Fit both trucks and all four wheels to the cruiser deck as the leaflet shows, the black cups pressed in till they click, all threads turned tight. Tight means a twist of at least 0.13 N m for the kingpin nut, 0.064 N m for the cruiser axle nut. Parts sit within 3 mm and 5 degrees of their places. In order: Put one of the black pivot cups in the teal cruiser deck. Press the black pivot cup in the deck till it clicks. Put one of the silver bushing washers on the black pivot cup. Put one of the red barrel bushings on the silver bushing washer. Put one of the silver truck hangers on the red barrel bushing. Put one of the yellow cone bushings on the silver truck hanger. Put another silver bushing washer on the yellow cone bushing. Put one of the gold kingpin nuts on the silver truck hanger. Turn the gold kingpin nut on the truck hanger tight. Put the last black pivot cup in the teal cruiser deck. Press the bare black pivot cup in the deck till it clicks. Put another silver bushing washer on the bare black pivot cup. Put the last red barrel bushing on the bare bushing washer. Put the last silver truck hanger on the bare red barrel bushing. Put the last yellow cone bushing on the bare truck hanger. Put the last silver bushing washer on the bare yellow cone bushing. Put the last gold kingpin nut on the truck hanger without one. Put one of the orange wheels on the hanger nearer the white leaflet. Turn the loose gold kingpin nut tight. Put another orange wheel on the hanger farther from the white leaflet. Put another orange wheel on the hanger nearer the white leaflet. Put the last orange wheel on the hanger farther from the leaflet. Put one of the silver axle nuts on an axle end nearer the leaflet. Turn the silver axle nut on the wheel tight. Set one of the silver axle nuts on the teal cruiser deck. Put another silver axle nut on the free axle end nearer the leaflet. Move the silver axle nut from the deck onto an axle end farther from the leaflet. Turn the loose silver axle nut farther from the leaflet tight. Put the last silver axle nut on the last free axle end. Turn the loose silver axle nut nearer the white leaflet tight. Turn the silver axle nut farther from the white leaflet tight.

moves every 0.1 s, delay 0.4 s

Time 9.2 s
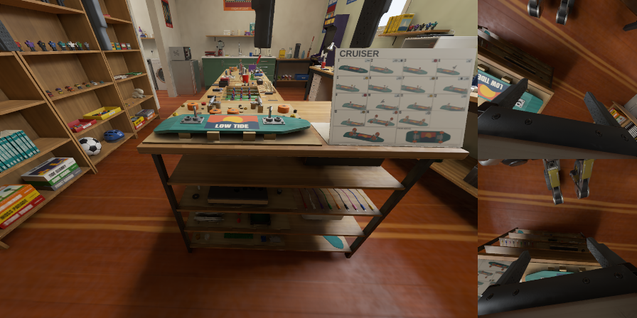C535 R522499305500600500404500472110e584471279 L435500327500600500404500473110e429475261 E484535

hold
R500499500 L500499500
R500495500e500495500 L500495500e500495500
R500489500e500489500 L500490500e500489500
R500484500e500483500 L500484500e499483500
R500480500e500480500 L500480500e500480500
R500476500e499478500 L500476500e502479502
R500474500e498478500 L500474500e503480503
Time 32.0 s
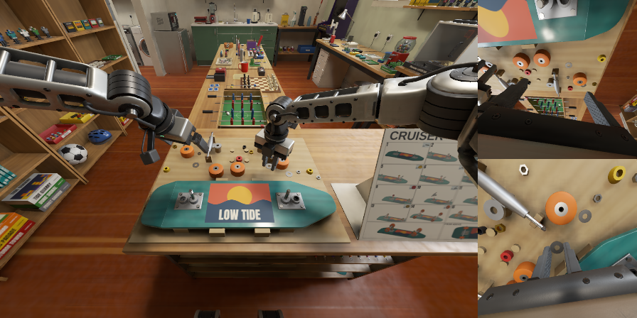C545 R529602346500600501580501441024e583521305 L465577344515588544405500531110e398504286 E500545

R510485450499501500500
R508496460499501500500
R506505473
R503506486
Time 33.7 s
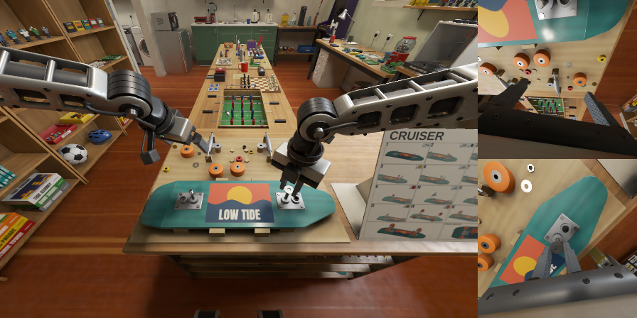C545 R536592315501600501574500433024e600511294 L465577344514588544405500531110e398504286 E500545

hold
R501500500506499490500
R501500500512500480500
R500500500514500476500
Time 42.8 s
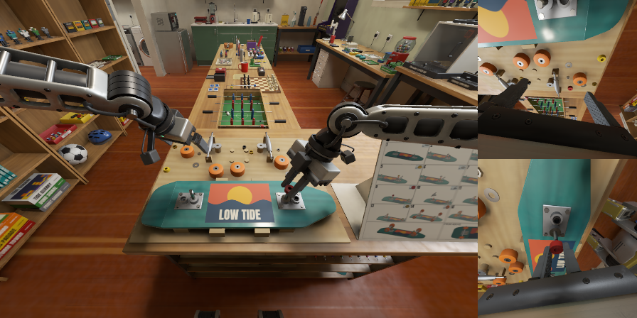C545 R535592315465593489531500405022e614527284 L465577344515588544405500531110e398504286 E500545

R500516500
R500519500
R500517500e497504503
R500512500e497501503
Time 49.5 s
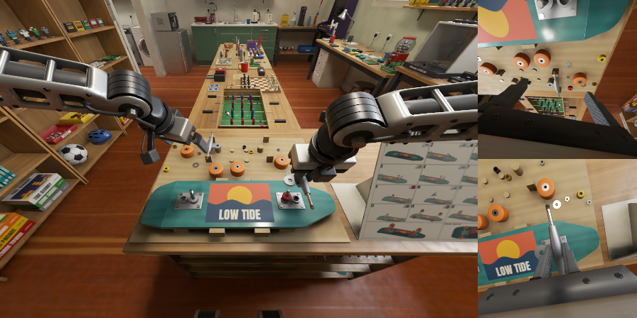C545 R544584318502596527600498500020e611515286 L465577344515588544405500531110e398504286 E500545

R500503501500499500500
R500506501499499500500
R500506501
R500505500
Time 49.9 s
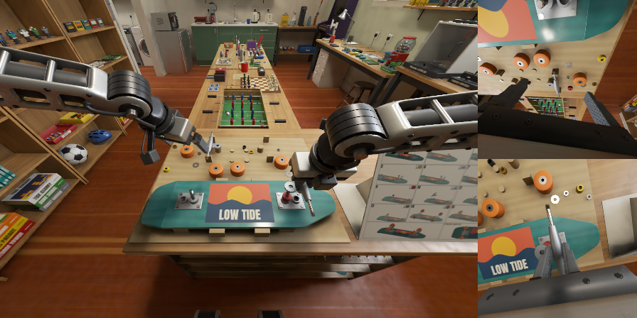C545 R544586316502596527600498499020e611516285 L465577344515588544405500531110e398504286 E500545

R500506500
R500506500
R500504500
hold
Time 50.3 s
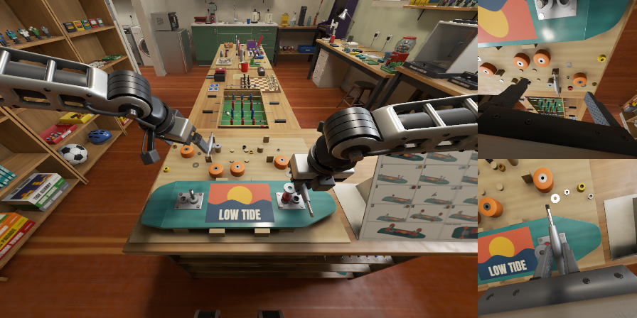C545 R544588316502597526600498500020e611517286 L465577344514588544405500531110e398504286 E500545

hold
hold
R500504500
R500509500
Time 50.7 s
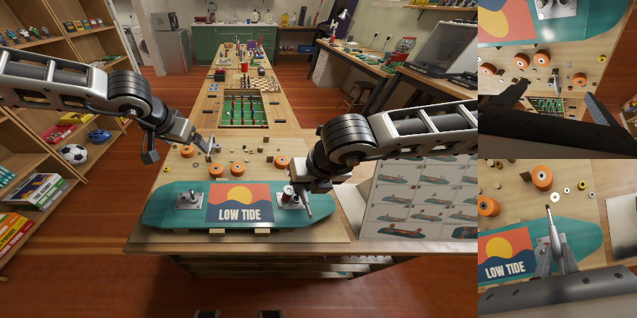C545 R544591316502597526600498500020e611519286 L465577344514588544405500531110e398504286 E500545

R500511500
R500511500
R500508500
R500504500
hold
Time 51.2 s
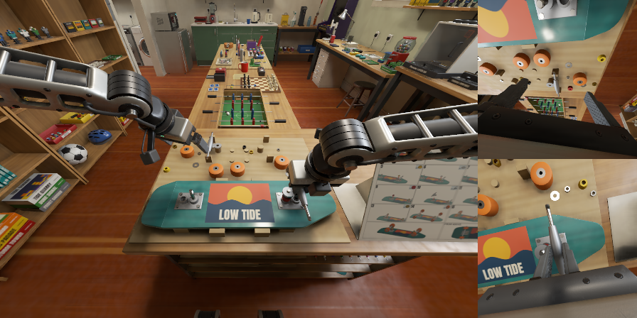C545 R544594316502597526600498500020e611520287 L465577344514588544405500531110e398504286 E500545

hold
R500501500500500500510
R500501500500500500507
hold
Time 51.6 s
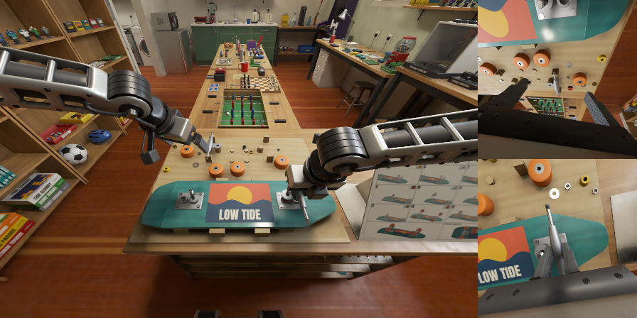C545 R544596316502597526600498500020e610522287 L465577344515588544405500531110e398504286 E500545

hold
R500497500
R500485500
R500472501500500500508e501484495
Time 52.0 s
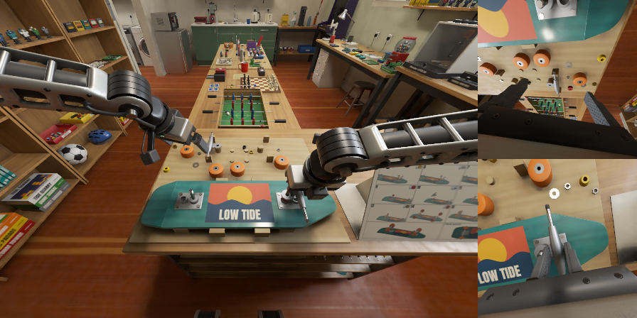C545 R544596316502597526600498500027e610522287 L465577344514588544405500531110e398504286 E500545

R503467505
R508469512499498499500
R519479524492492495500
R527491535484485491500
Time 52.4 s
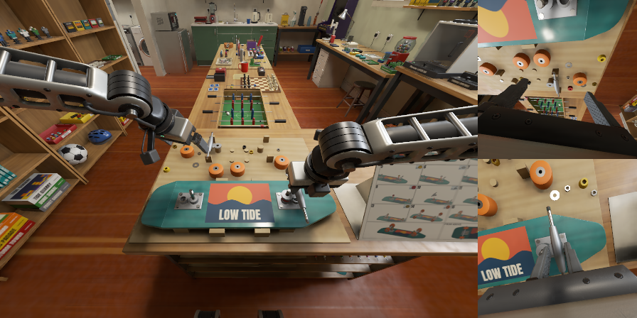C545 R544592316502597526600498500027e611521287 L465577344514588544405500531110e398504286 E500545

R530504540479481490500
R531515539477479491500
R530523536477478493500
R527529534477479495500
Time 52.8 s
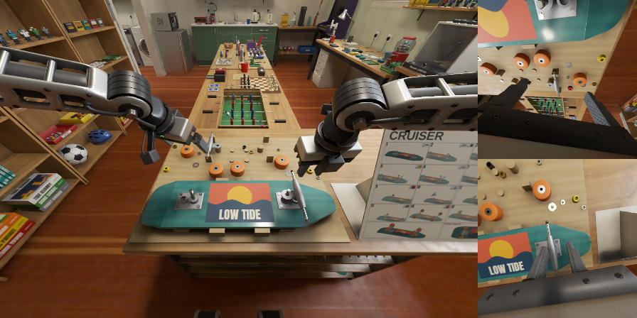C545 R550581324505598518599493509035e612515284 L465577344514588545405500531110e398504286 E500545

R523535529479482496500
R520540525483485497500
R514537516490490499500
R508530508496495499500
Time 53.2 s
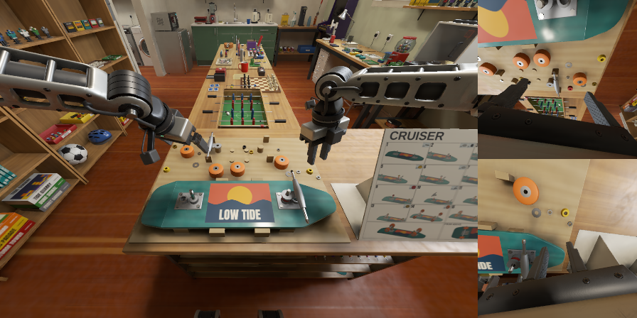C545 R564590342516597483589493545035e599520297 L465577344514588545405500531110e398504286 E500545

R504518503
hold
R500501501501500500500
hold
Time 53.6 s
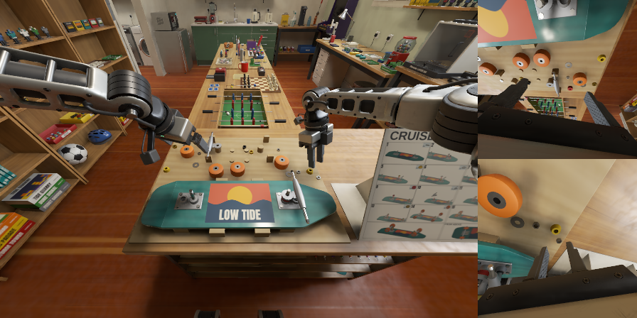C545 R570604349522593469581501559035e587531304 L465577344514588544405500531110e398504286 E500545

R500501500
R499506500
R499513500
R499516499
R499514499
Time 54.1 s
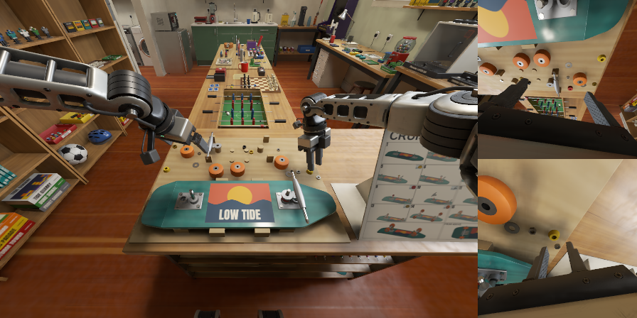C545 R570606350522593470581500559035e587532304 L465577344514588544405500531110e398504286 E500545

R499510500
R500508500
hold
hold
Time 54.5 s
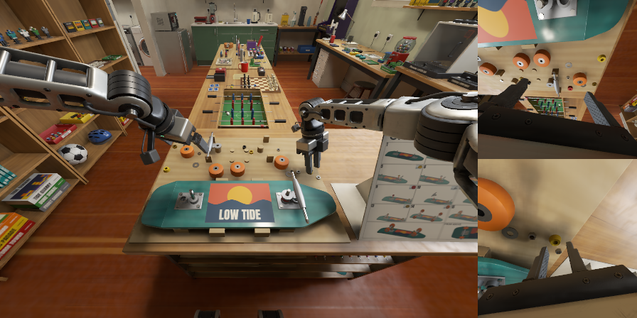C545 R570611349522593470581500559035e586534304 L465577344515588544405500531110e398504286 E500545

R501503499499500500485
hold
hold
hold
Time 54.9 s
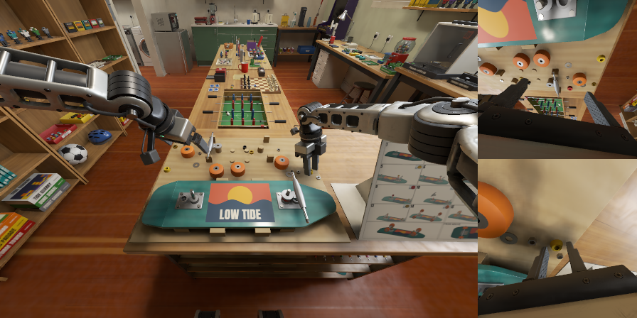C545 R570613350522593470581500559035e585536305 L465577344515588545405500531110e398504286 E500545

hold
hold
R500496500
R499489499500502500500
R494480492502510501500
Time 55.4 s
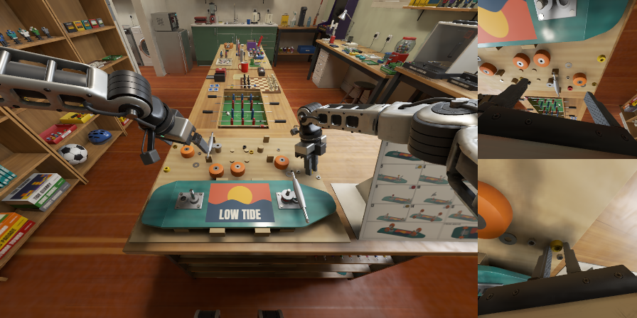C545 R570614350522593470581500559023e585536305 L465577344515588545405500531110e398504286 E500545

R485468485504520501500e521475491 Le500500500
R475462474505534501500e526474487
R467462467505546502500e531475481
R462465461503551503500
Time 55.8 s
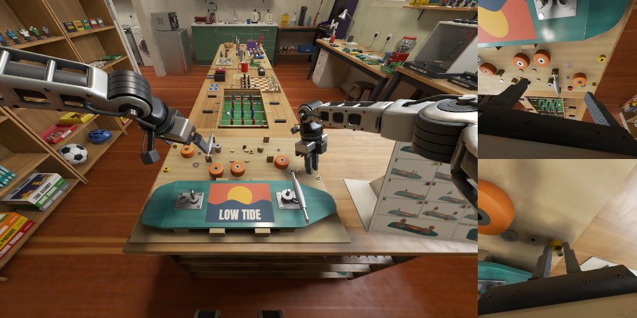C545 R569611349521593469582500557023e585535304 L465577344514588544405500531110e398504286 E500545

R459469458500552503500
R456476456496553503500
R457484456493550504500
R466496464494536503500
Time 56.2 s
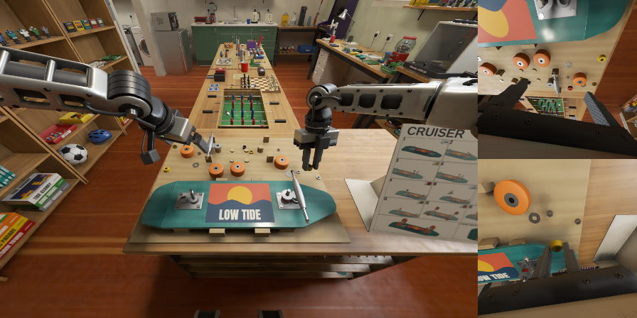C545 R558595337503596471600499505023e597524299 L465577344515588544405500531110e398504286 E500545

R477504476496520502500
R488505488497509501500
R496502496
hold
